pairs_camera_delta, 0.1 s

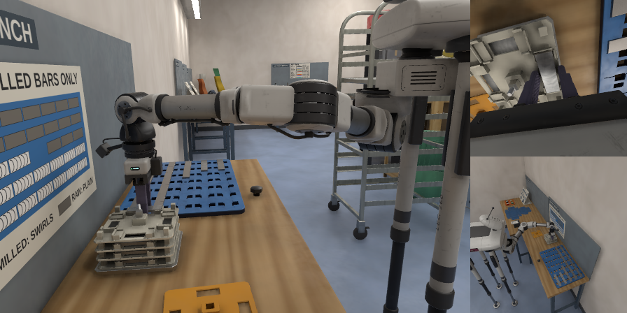R -205 115 771, 3 97 24, -7 -24 97, 32. Base. Camera 377, -3 -97 -24

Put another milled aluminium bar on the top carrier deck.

position x=+0 y=-8 z=-2 rotation rx=-0.1 ry=+0.0 rz=+0.0 grip=+7 | base forward=+0 left=+0 turn_left=+0.0
